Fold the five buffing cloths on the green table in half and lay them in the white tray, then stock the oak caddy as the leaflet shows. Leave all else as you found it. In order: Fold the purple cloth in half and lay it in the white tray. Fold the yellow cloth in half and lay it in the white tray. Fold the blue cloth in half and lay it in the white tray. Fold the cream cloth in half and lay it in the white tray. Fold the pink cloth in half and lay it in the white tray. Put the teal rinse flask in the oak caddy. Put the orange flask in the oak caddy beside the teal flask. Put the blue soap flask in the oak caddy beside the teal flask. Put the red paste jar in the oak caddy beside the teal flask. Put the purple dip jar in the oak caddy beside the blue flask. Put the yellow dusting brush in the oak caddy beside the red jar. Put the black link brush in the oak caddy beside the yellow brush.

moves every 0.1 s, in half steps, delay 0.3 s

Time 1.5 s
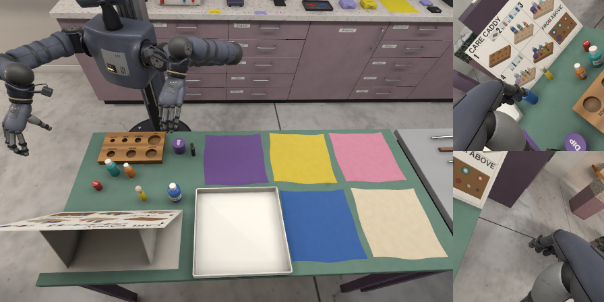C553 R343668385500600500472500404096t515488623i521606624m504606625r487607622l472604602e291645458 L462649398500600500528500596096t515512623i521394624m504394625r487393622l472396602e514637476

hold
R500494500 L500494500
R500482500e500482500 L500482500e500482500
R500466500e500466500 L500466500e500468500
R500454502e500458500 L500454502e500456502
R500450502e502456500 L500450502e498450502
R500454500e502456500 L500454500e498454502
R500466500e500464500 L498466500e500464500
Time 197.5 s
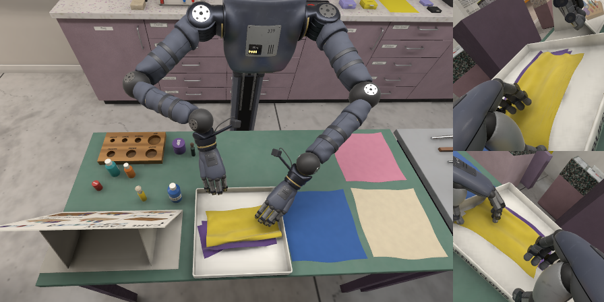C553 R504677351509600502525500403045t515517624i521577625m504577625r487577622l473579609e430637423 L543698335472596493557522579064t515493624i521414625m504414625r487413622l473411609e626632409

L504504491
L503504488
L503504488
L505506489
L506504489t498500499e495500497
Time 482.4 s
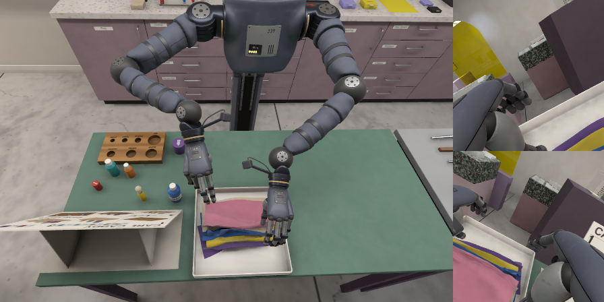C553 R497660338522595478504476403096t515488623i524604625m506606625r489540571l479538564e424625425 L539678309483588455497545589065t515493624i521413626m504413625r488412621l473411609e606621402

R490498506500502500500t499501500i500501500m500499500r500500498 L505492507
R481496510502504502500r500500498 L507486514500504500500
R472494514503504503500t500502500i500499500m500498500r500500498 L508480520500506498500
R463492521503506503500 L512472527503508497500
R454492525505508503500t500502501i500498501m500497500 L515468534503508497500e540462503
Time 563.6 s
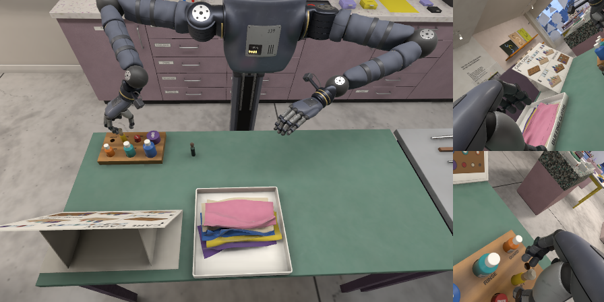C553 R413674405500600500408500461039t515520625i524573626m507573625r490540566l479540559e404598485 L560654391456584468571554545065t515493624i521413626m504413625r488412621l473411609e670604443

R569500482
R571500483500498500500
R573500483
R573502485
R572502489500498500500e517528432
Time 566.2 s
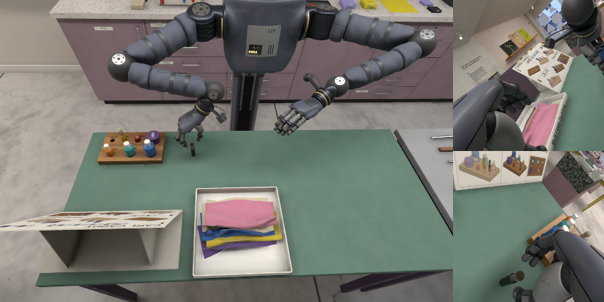C553 R477682397500600500410500456039t515520625i524573626m507573625r490540566l479540559e423620425 L560654391456584468571554545065t515493624i521413626m504413625r488412621l473411609e670604443

R500534500
R500530500
R500522500
R500514502
hold
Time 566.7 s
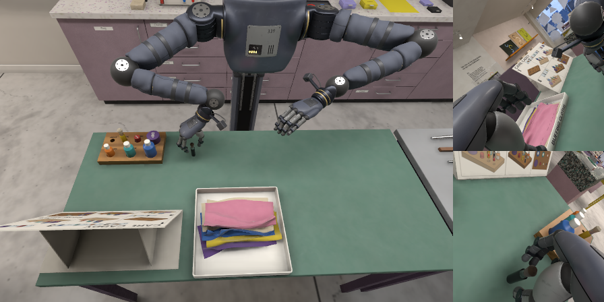C553 R477691397500600500410500456039t515520625i524573626m507573625r490540566l479540559e424624425 L560654391456584468571554545065t515493624i521413626m504413625r488412621l473411609e670604443

R500502500
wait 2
Rt500505500i500494500m500495500
Ri500493500
Rt500505500i500493500m500495500
Rt500505500i500493500m500494500
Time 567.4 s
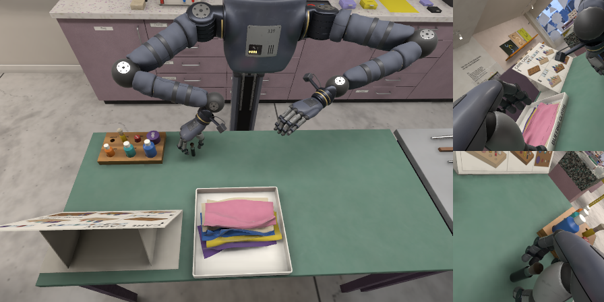C553 R477694398500600500410500456039t515520625i524573626m507573625r490540566l479540559e424626425 L560654391456584468571554545065t515493624i521413626m504413625r488412621l473411609e670604443

Rt500504500i500493500m500495500
Rt499505500i500493500m500494500
Rt499505500i500493500m500494500
Rt500505500i500493500m500494500
Rt500505500i500492499m500494500
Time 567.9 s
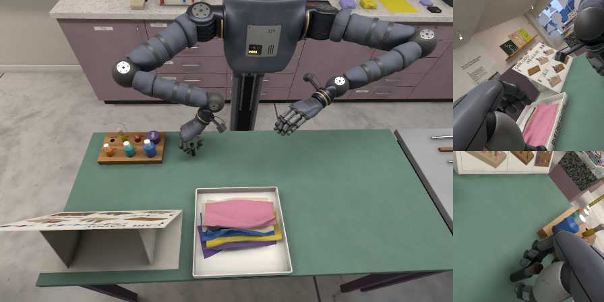C553 R477694398500600500410500456022t516527625i524563626m507565626r490540566l479540559e424626425 L560654391456584468571554545065t515493624i521413626m504413625r488412621l473411609e670604443

Rt500501500i500497499m500499500
Rt501507498i499496498m499498498r500500499
Rt501512496i499496498m499496497r500500497l500500498
Rt502515495i498494498m499494497
Rt501513496m500493497r500500497l500500497
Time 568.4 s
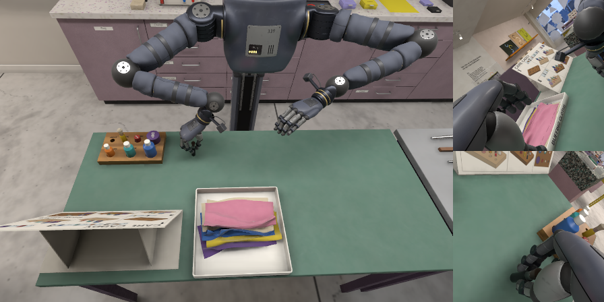C553 R477694398500600500410500456011t515530625i524554626m507558626r490540566l479540559e424626425 L560654391456584468571554545065t515493624i521413626m504413625r488412621l473411609e670604443

Ri498493498m500492497r500500497
Rr500500497l501501498
Rr500500497l501501498
R500498500
R500494500r500501497l500500498
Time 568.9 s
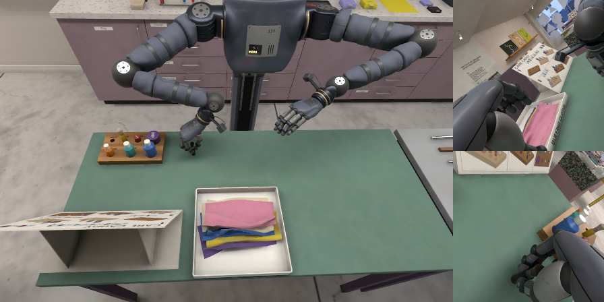C553 R477694398500600500410500456008t515534624i524554626m506559625r490540562l479540556e424626425 L560654391456584468571554545065t515493624i521413626m504413625r488412621l473411609e670604443

R498488500e498490500
R496476499l500500498e494482501
R494466501r499501498l500501498e491480504
R488458497e486476509
R480454496
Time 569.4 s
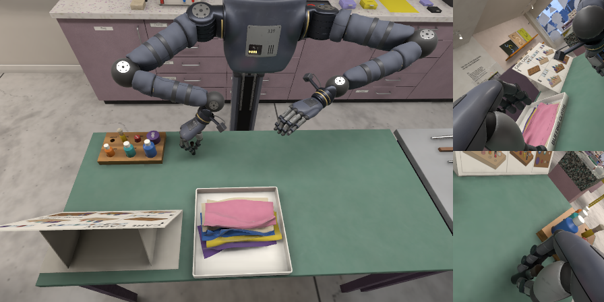C553 R477693397500600500410500456008t515533624i524554626m506558626r491541558l479541553e424625425 L560654391456584468571554545065t515493624i521413626m504413625r488412621l473411609e670604443

R470450496502498500500t500512496r500502499
R458448495
R448448495500498500500
R440452493500496500500
R438464495500496500500
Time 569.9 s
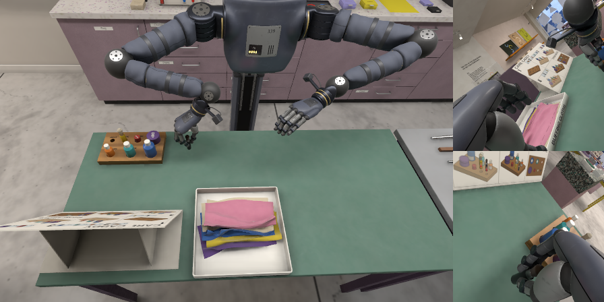C553 R472681397500600500410500455008t515533624i524554626m506558626r490542556l478542551e419618429 L560654391456584468571554545065t515493624i521413626m504413625r488412621l473411609e670604443

R437474497500496500500
R435482498500494500500
R431488497498492502500
R426492500498488502500
R423494504500484500500
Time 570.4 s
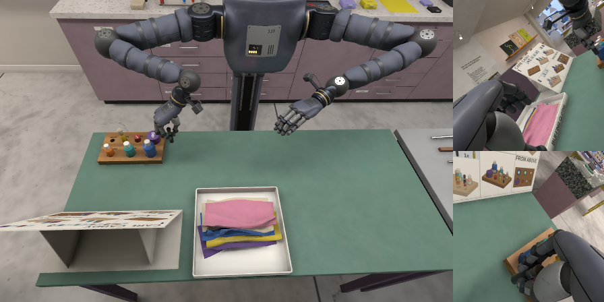C553 R456670395500600501412500453008t515533624i524553626m506558626r490543556l478542551e409611446 L560654391456584468571554545065t515493624i521413626m504413625r488412621l473411609e670604443

R421494505500482500500
R423494508500482500500
R424496510500482500500
R427498515498482500500e502492584
R428498521498482500500e509496582
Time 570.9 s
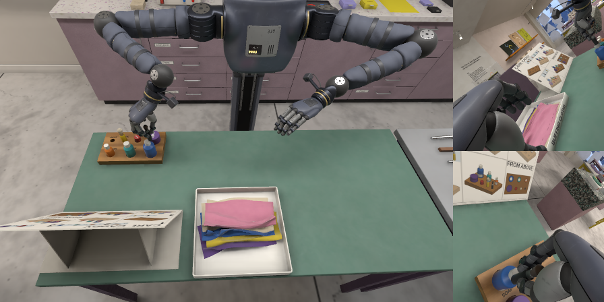C553 R436668395500600500419500442008t515533624i524553626m506558626r490543556l478542551e403608470 L560654391456584468571554545065t515493624i521413626m504413625r488412621l473411609e670604443

R427500523500482500500e510498576
R427502527500482502500e515494571
R427506527498482500500
R429506525500482500500
R435506525500484500500
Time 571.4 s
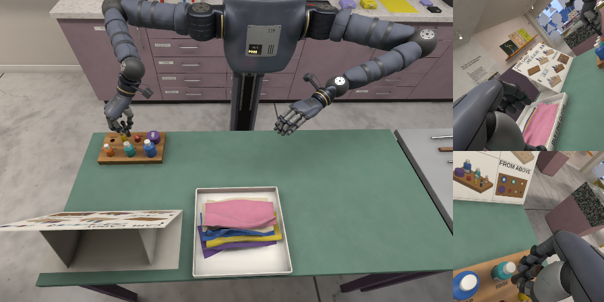C553 R415667400500600501430501429008t515533624i524553626m506558626r490543556l478542551e405606493 L560654391456584468571554545065t515493624i521413626m504413625r488412621l473411609e670604443

R448510523500486500500
R459514520498488502500
R470524516500490502500
R478534516500494500500e503504507
R487540512500496500500e500510500
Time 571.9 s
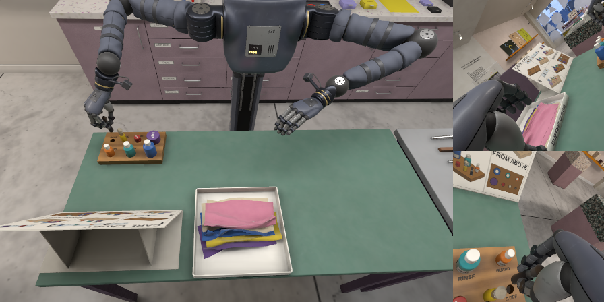C553 R397669407500600501442501418008t515533624i524553626m506558626r490543556l478542551e408603505 L560654391456584468571554545065t515493624i521413626m504413625r488412621l473411609e670604443

R492542507
R497540503
R500536500
R500530500
R502524500
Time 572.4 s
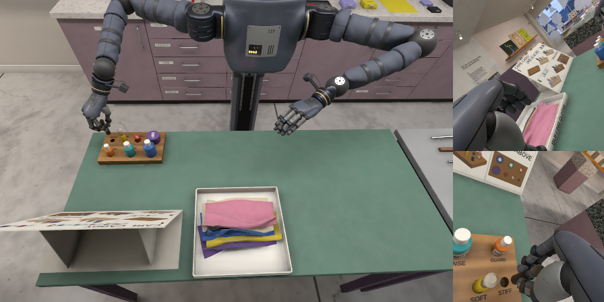C553 R391678410500600500447500415008t515533624i524553626m506558626r490543556l478542551e409603507 L560654391456584468571554545065t515493624i521413626m504413625r488412621l473411609e670604443

R502516498
R500508500
R500504500
hold
hold
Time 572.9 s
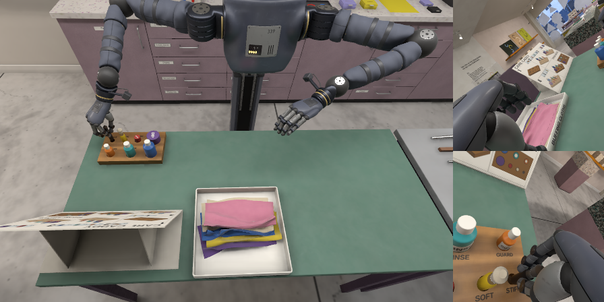C553 R392686410500600500447500415008t515533624i524553626m506558626r490543556l478542551e408604504 L560654391456584468571554545065t515493624i521413626m504413625r488412621l473411609e670604443

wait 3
R502500498
R502500498498500502500
R502500498
R502502498
R500504500
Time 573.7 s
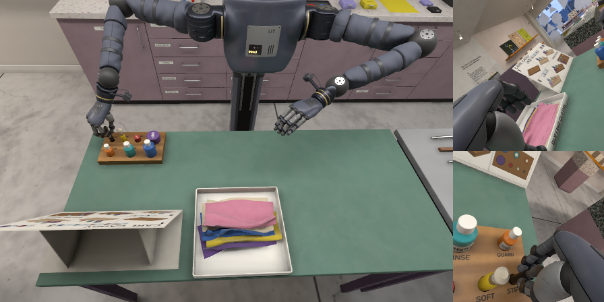C553 R392687410499600500447500415008t515533624i524553626m506558626r490543556l478542551e408605504 L560654391456584468571554545065t515493624i521413626m504413625r488412621l473411609e670604443

R500506500
R500510500
R500514500
R500516500
R500516500
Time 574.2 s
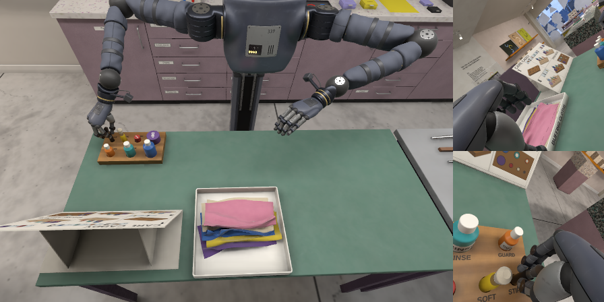C553 R392688409499600499447499415008t515533624i524553626m506558626r490543556l478542551e408605504 L560654391456584468571554545065t515493624i521413626m504413625r488412621l473411609e670604443

R500514502
R500510500
R500506500t500512497m500491496
hold
hold
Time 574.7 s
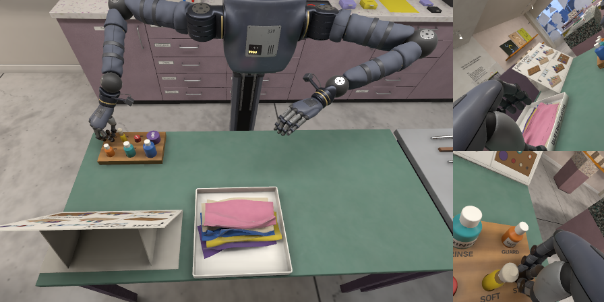C553 R392692410499600499447499415008t515533624i524553626m506558626r490543556l478542551e407606502 L560654391456584468571554545065t515493624i521413626m504413625r488412621l473411609e670604443

Rt500509497i499496498m500494497
Rt500503499i500499499m500498499
Rt500499500i500501500m500501500
Rt500498500i500502500m500502500
Rt500497500i500504500m500503500
Rt500496500i500505500m500504500
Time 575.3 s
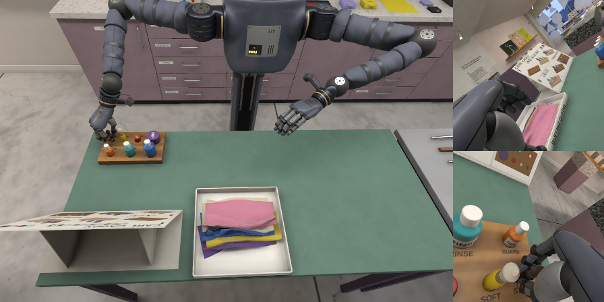C553 R392692409499600499447499415009t514532624i524554625m507559625r490543556l478542551e407606502 L560654391456584468571554545065t515493624i521413626m504413625r488412621l473411609e670604443

Rt501490500i500516500m500510500r500498504l500499501
Rt501493500i500514500r500499503l501498505
Rt501497500i500510500r500498507l500499504
Ri500503500r500500504l500499503
Rr500500504l500500502
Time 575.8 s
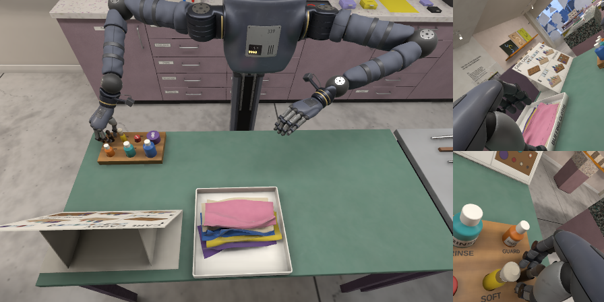C553 R392693410499600499447499415026t514524624i524565626m507567626r490542558l478541552e407606502 L560654391456584468571554545065t515493624i521413626m504413625r488412621l473411609e670604443

Rr500500502
Rr500500502l500500502
Rr500500502
Rr500500502l500500502
Rr500499501
R500494500r500499501
R500488500
R502480500l501499501
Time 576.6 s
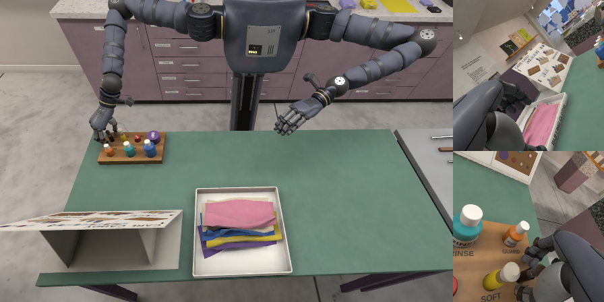C553 R392693410499600499447499415032t515523624i524571625m507571626r490541565l478540558e407606502 L560654391456584468571554545065t515493624i521413626m504413625r488412621l473411609e670604443

R502470500
R500462500e505496513
R500456500e506494518
R500452500e507496516
R498452502t500497500i500503500m500503500
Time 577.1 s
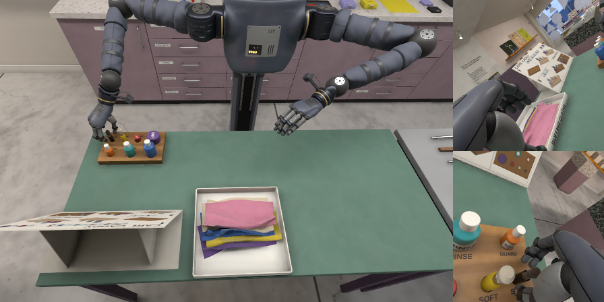C553 R392688410499600499447499415032t515523624i524571625m507571626r490540566l479539560e407605503 L560654391456584468571554545065t515493624i521413626m504413625r488412621l473411609e670604443

R490448506
R483446513502500498500t500496500i500503500m500503500
R476448517t500495500i500504500m500504500
R471452522
R472456527500498498500t500494500i500506500m500506500
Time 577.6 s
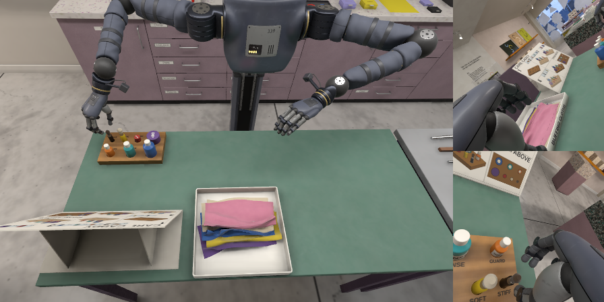C553 R392677410499600499447499415035t515522624i524572625m507572626r490540566l479539560e409603508 L560654391456584468571554545065t515493624i521413626m504413625r488412621l473411609e670604443

R471462530t500497500i500503500m500503500
R468466534500496500500t500494500i500506500m500506500e514500528
R467470538500494500500t500497500i500503500m500502500
R467476538500494500500t500494500i500506500m500506500
R472482535500494500500t500497500i500503500m500503500
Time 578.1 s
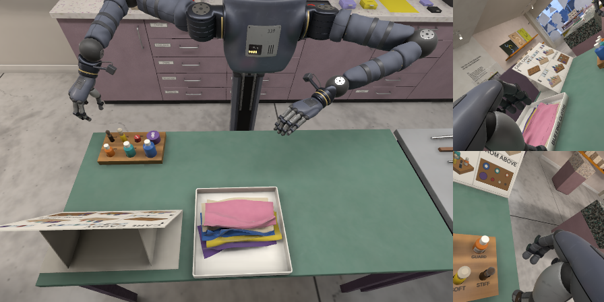C553 R384662417500600500448500415049t515515624i524579626m507579626r490540566l479539560e413599515 L560654391456584468571554545065t515493624i521413626m504413625r488412621l473411609e670604443

R480488526500494500500t500495500i500504500m500504500
R486494517
R494498507
hold
hold
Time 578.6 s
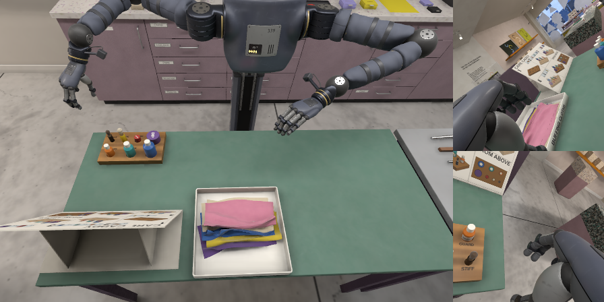C553 R376656426500600500453500412061t515509624i524585626m507585626r490540566l479539560e416599521 L560654391456584468571554545065t515493624i521413626m504413625r488412621l473411609e670604443

hold
hold
hold
hold
hold
